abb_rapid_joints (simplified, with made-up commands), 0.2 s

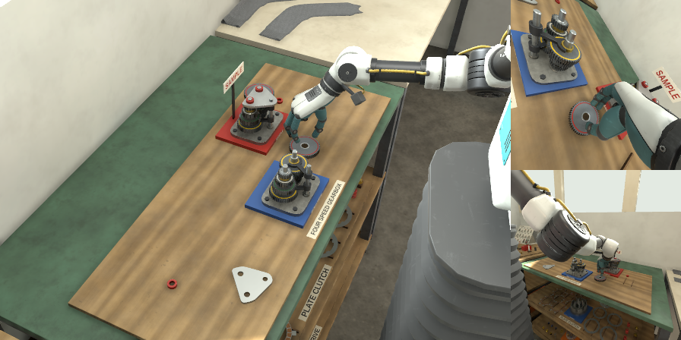R joints -5 44 88 65 -51 -36, 405 -441 61, 2 0 -100, 90 44 1, 34, tips 15 22 124, 24 72 126, 6 72 126, -10 40 66, -21 39 60. Torso joints 440. Camera 295 714 1074, 15 -70 -70, -98 -21 1
MoveAbsJ [-4.8,44.1,88.1,64.9,-51.0,-36.0], v10, fine, tool0;
g_MoveTo 34.4;
Set_thumb [15.2,22.4,124.3];
Set_index [23.7,71.7,125.9];
Set_middle [6.2,71.9,125.8];
Set_ring [-10.0,39.9,66.0];
Set_little [-21.0,38.8,59.8];
Set_torso [439.6];

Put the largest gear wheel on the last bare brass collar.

MoveAbsJ [-4.5,43.5,87.4,64.7,-51.0,-36.6], v20, fine, tool0;
g_MoveTo 61.0;
Set_thumb [15.2,4.4,124.3];
Set_index [23.7,88.7,124.8];
Set_middle [6.2,88.9,124.8];
Set_ring [-10.1,40.1,65.9];
Set_little [-20.7,38.7,59.8];
